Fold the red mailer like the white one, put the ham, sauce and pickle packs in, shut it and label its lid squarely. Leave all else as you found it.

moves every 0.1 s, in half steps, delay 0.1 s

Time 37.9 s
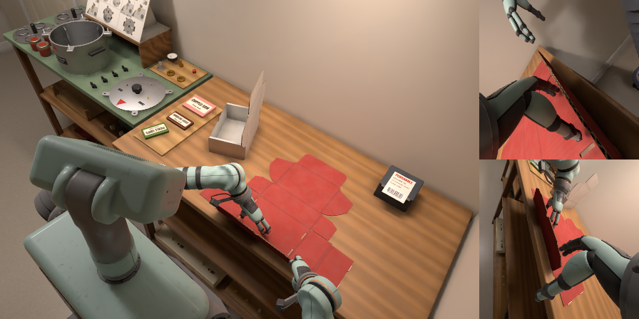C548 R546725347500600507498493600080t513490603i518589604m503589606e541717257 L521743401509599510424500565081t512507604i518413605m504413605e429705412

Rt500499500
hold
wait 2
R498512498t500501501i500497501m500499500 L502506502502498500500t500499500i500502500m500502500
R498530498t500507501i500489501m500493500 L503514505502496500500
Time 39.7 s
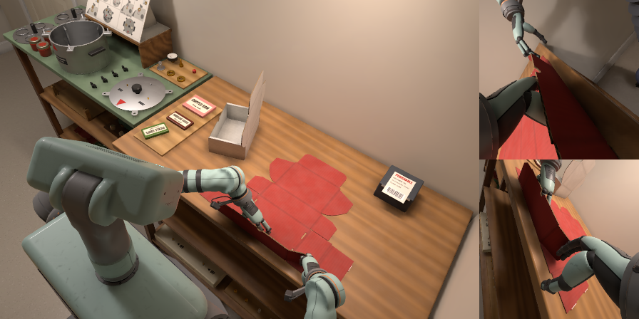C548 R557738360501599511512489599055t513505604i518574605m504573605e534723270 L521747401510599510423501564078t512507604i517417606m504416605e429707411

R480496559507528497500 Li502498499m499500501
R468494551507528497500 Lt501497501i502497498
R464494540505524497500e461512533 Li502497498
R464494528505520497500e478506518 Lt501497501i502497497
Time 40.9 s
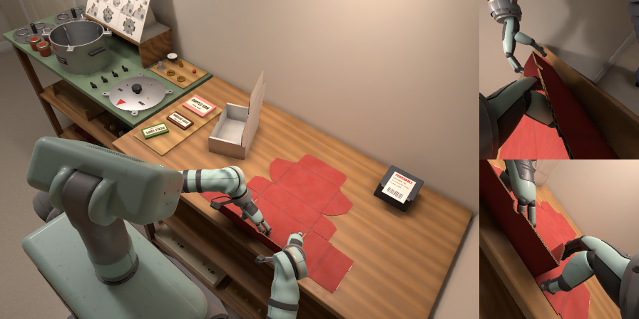C548 R548737375507599516539483590056t513505604i518574605m503573605e524727281 L521747401510599510424501564080t512506604i518413605m503416605e429707411

R487496512500502500500t500512500i500488500m500488500e511496504 Lt502496500i500503501
R487498512t500511500i500488500m500488500e511496504 Li500503501
R487498512t501498500i500488500m500489500e507498505 L497514504m499499501
R487498512t503504499i500498499m500500499e498502508 Lm499498501
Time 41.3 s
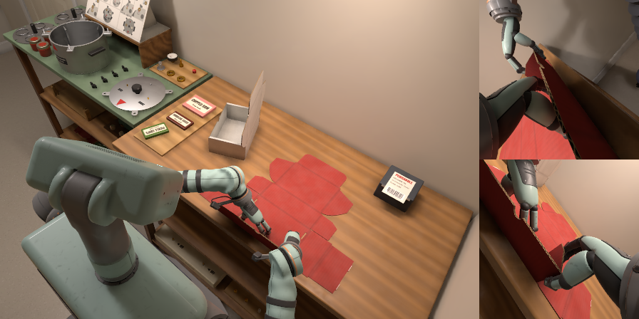C548 R545737377507599515540483590034t508513605i518561606m503559606e526726283 L522747401511599510424502565079t512508604i518415605m503416605e429707411

R485498513t505512498i500497498m500502498 Li500502500
R486498511t504519497i500496498m500501498 Lt502494502
R486498509
R487498506t502515497i500492498m500495499e504498501 L500514502
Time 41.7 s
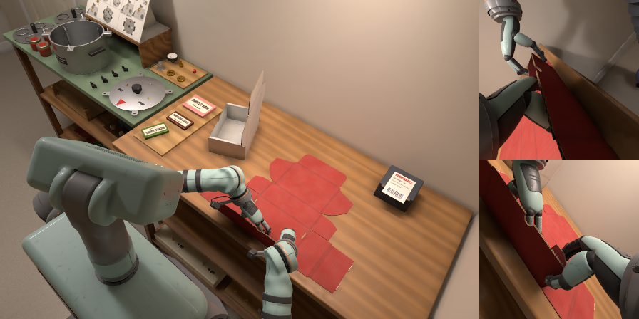C548 R542737379507599515540483590025t512519604i518556604m503558604e524727284 L521746401511599510424502565078t512507604i518416605m503415606e429707411

R487498506i500492499m500495500e513496498
R487498506t501511498i500493499m500495500e513496498 Lt503494502m500499501
R487500504t501510498m500496500e507500497
R487500502t501510498i500496499m500496500 Lm500498500
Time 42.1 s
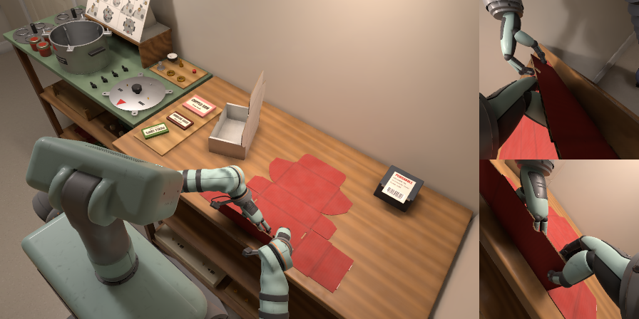C548 R539737380507599516540483590013t513525603i517549603m503553603e526726284 L521746401511599510424502565078t513506604i518416605m503416606e429707411

R490500500t501510498i500496499m500496500 Li500501501
Ri500495499
Ri500493498m500497499 Lt502495501
Rt501509498m500497500 Lm501499500
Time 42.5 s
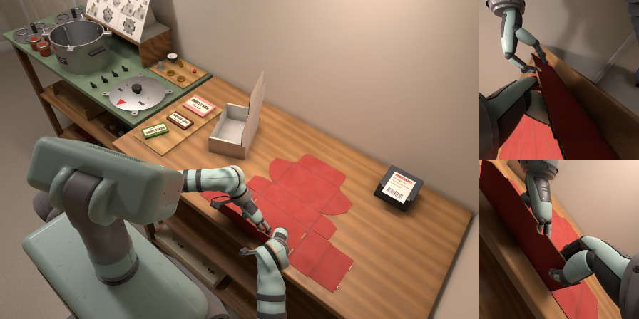C548 R538737380507599516540483590007t512529603i518548604m503548603e525726284 L521747401510599510424502565077t513506605i518416606m503415605e429707411

Rt501507498i500495499m500498500 Lt501495501m500501500
Rt500505499i500497500m500500501 Lt500490502i500504501m500503500
Rt500502500i500499500m500502501 Lt500486502i500507501m500505500
R500500502t500501500m500501501 Lt500488502i500506501
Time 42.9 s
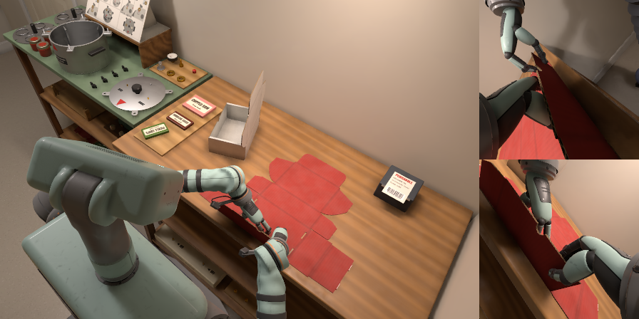C548 R537737380507599516540483590007t512528604i518548605m503547604e525726284 L521747401510599510424501564077t512506605i517416606m503417605e429707411

R501498504t500501500i500500499m500499500 Lm500503500
R503490505t500500499m500500499 Lt501492502i500505501m500500501
R505480505t500500499i500502500m500501499 Lt501494501i500504500m500499500
R509466504t500499499i500502500m500503499 Lt501496501i500503501
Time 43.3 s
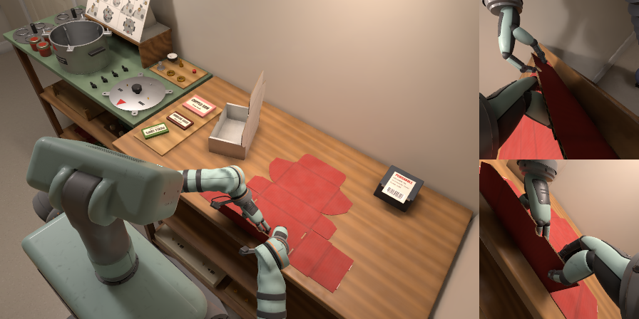C548 R538736380507599516540483590010t512525604i518549604m503547604e525726285 L521746401510599510424501564075t512505605i517416606m503419605e429707411

R513448505t500499500i500503500m500504500e522492525 Lt501497500i500502500m500498500
R521440506498492500500t500493500i500510500m500512501e539484530 Lt501498500
R533440510496476501500t501487500i500517501m500516502 Li500501500
R529456510495474503500t500487500i500514501m500515502 Lt501498501
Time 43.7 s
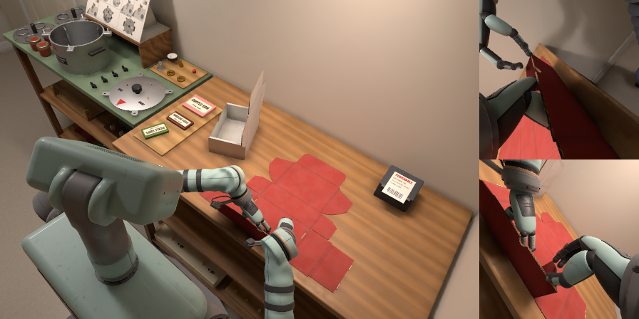C548 R542723382505599515532484593029t512517604i518560605m503558604e533723292 L521747401510599510424501564076t512506604i517415605m503418605e429707411

R514480503t500493500m500509501 Lt501499501
Rt500499500 Lm500498500
hold
hold
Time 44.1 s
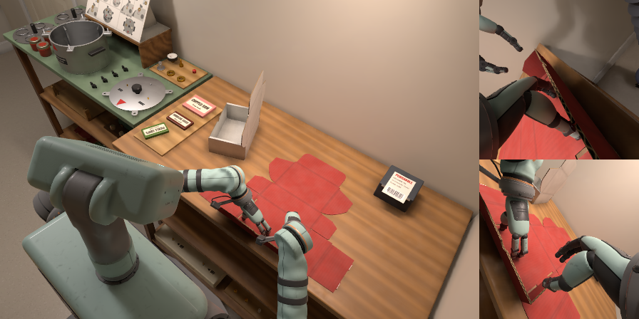C548 R544721382504599514527486595044t513510604i518567605m503567605e536722293 L521747401510599510424501565076t512506605i517416605m503417605e429707411

R502498500t500501500
hold
R504498501
hold
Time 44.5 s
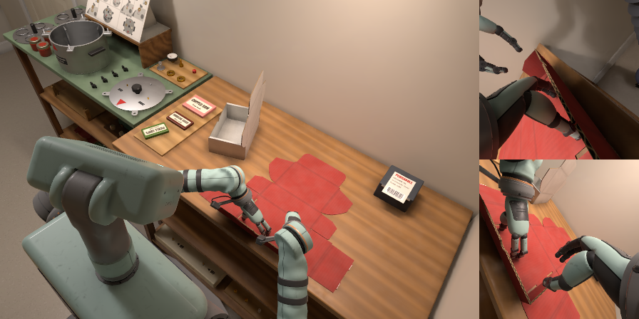C548 R544721382504599514527486595044t513511604i518567605m503567605e536722293 L521747401510599510424502565077t512506605i517416605m503417605e429707411

Li501500500
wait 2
Rt500499500i500501500 Lm500499500
Rt500495501i499507501m500491496
Rt500487501i497514501m501478484
Rt500482499i496517499m501472468
Rt500484498i496514498m501480464
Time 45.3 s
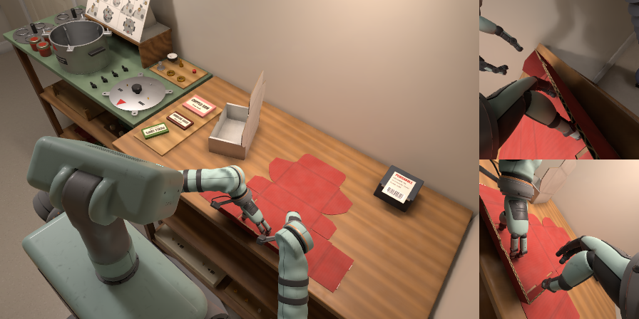C548 R544721382504599514527486595049t512502605i516578606m504551595e536721294 L521747401510599510424501564077t512506605i517416605m503416605e429707411

Rm501491475
hold
Rm501500496
Rm500500498
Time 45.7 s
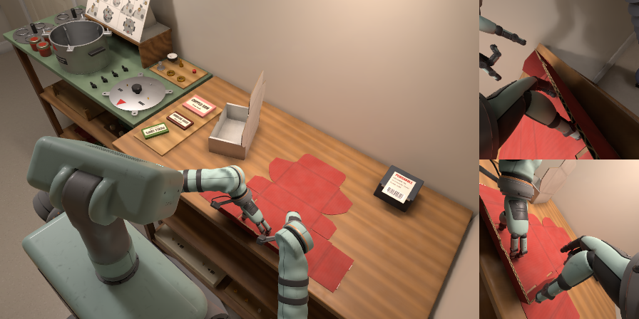C548 R544721382504599514527486595060t512490603i513589604m505537565e536721294 L521747401510599510424501564077t512506605i517416605m503416605e429707411

hold
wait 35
R513502505498494498500t500507501i500493501
R527506509499488496500t501510499i500488496
R538508514499484494500t500513494i500485490
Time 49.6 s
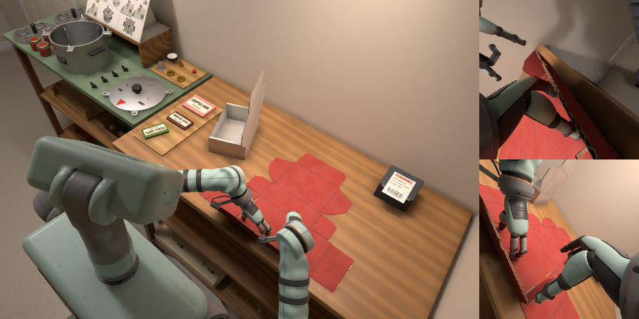C548 R545721383504599513525486596058t512491604i513587604m505537563e537721294 L521747401510599510424501564077t512506605i517415605m503416605e429707411

R548512515498478491500t500513488i500488487
R558512517498476489500t500511488i500491491
R564512519500474490500t500507492i500497495
R563514521500472490500i500497499
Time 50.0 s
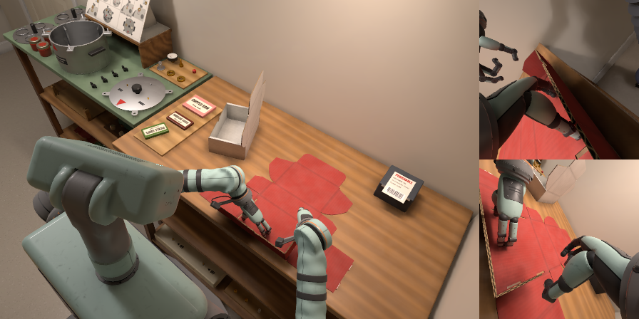C548 R558724387509599513506486599030t513509593i513568592m505537563e549715293 L521747401510599510424501564077t512506605i517416605m503416605e429707411

R563514521498472489500t500503499
R565514521498472487500i501496500m500500499
R565516521498472487500t500501500i500499500
R563526522500474490500
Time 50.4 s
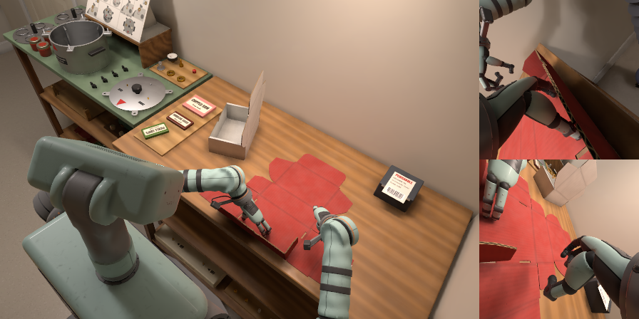C548 R571728391514598514486488598026t513512591i513565592m505537563e555709295 L521747401510599510424501564077t512506605i517416605m503416605e429707411

R559538524500478490500
R546552525500484492500i500501500m500500501
R530560522499492496500
R517554518
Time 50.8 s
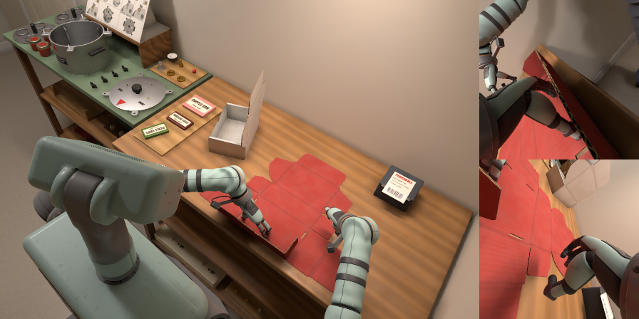C548 R584738397518597516469490594026t513513591i513565591m505537562e557704304 L522747401510599510424502564077t512506605i518416605m503416605e429707411

R509546514
R502538509
R497530506
R493520505
